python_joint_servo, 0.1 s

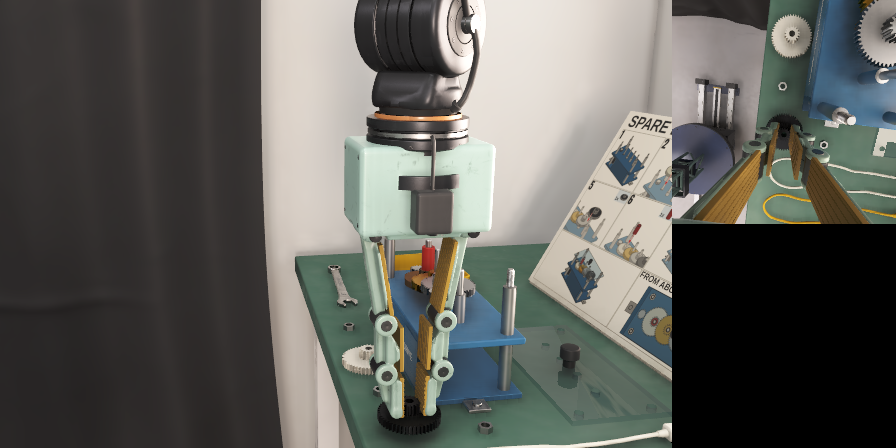R joints 51 44 117 0 19 -50, 455 -527 45, 0 0 -100, -1 -100 0, 18. Torso joints 202. Base. Camera -143 -348 370, 95 -17 -25, -18 -98 0
arm.servo_j([0.892, 0.771, 2.043, -0.001, 0.333, -0.877])
arm.gripper.move(0.018)
torso.move(0.202)
base.move(0.000, 0.000, 0.000)

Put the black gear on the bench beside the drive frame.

arm.servo_j([0.892, 0.784, 2.050, -0.001, 0.309, -0.877])
arm.gripper.move(0.000)
